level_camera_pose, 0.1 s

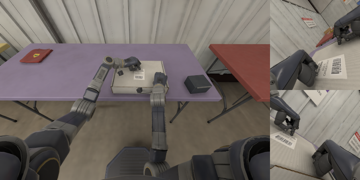R 148 480 466, 15 76 64, 18 -65 74, 0, tips 21 44 80, 17 50 125, 6 44 74, -10 40 66, -22 39 59. L 30 478 570, 50 83 24, -75 55 -35, 0, tips 21 -44 80, 17 -51 126, 6 -44 74, -10 -40 66, -22 -39 60. Base. Camera 560, 0 79 61, 100 0 0
R537620367515576564518435574000t500500500i500500500m500500500r500500500l500500500 L507619393550583524425555465000t500500500i500500500m500500500r500500500l500500500 B500500500

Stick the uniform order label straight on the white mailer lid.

R538622367515577562518436574000t501499501i500502500m500500501 L511621392550584523424555465000i499495500
